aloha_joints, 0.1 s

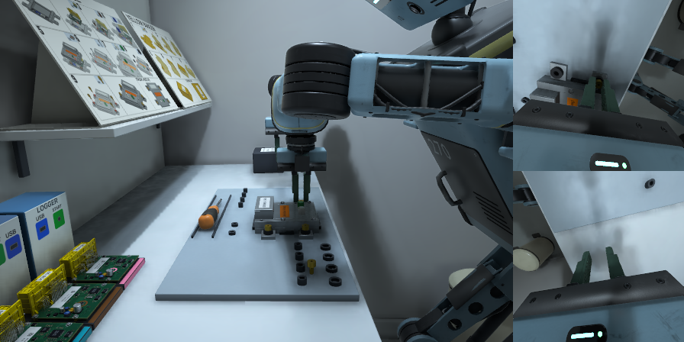R joints 117 64 -81 117 -89 96 -38, 453 -312 93, 1 0 -100, 100 2 1, 28. L joints 127 2 -101 97 95 -79 5, 415 -69 42, 1 0 -100, -100 -2 -1, 12. Torso joints 363. Base. Camera 451 759 308, 8 -97 -23, -100 -7 -4
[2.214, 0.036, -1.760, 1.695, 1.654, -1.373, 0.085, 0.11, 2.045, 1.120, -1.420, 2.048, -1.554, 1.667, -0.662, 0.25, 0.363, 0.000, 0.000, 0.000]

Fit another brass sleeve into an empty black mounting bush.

[2.198, 0.032, -1.773, 1.689, 1.644, -1.364, 0.084, 0.00, 2.045, 1.119, -1.420, 2.045, -1.553, 1.668, -0.664, 0.25, 0.363, 0.000, 0.000, 0.000]
